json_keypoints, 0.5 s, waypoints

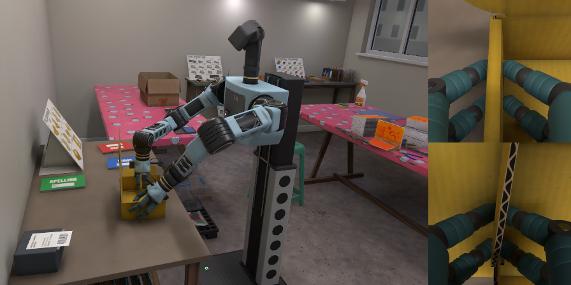R 478 -105 19, 4 0 -100, 8 100 0, 0, tips 19 -9 129, 19 4 128, -19 4 127, -19 -9 128. L 537 115 39, 75 -5 -66, -11 -99 -5, 5, tips 19 8 130, 19 -13 131, -19 -12 131, -19 9 130. Base. Camera 703 1252 729, -36 -87 -34, -93 36 6
{"right": {"points": [473.2, -104.4, 138.4, 477.6, -114.7, 18.5, 479.2, -94.7, 18.5], "thumb": [18.7, -8.6, 128.6], "index": [18.6, 4.2, 127.9], "middle": [-18.6, 3.6, 127.3], "ring": [-18.6, -8.6, 128.4]}, "left": {"points": [447.1, 120.3, 118.1, 535.7, 102.5, 38.2, 538.4, 127.2, 39.6], "thumb": [18.8, 8.3, 130.1], "index": [18.6, -12.9, 131.3], "middle": [-18.6, -11.8, 131.0], "ring": [-18.6, 9.2, 129.8]}, "base": [0.0, 0.0, 0.000]}

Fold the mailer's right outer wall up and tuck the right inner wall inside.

{"right": {"points": [473.6, -104.6, 137.6, 478.1, -115.4, 17.7, 479.8, -94.3, 17.7], "thumb": [18.7, -10.7, 128.7], "index": [18.6, 6.4, 128.0], "middle": [-18.6, 5.8, 127.4], "ring": [-18.6, -10.7, 128.5]}, "left": {"points": [441.2, 127.0, 107.8, 534.8, 106.4, 34.9, 537.1, 126.2, 34.9], "thumb": [18.8, -15.8, 115.1], "index": [18.6, 26.7, 103.2], "middle": [-18.6, 25.5, 103.8], "ring": [-18.6, -25.8, 104.8]}, "base": [0.2, 0.4, 0.000]}
